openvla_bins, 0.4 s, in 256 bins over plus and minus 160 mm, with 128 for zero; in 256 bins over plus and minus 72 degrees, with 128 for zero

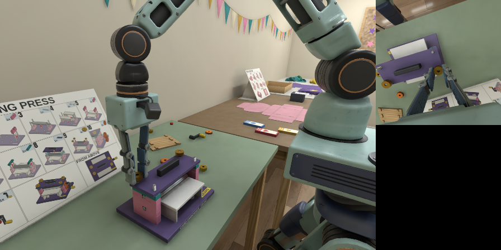R -120 109 508, -3 95 33, -58 25 -78, 24. Base. Camera 1203, 3 -94 -33

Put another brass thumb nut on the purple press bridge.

128 128 128 125 207 155 0 128 128 128
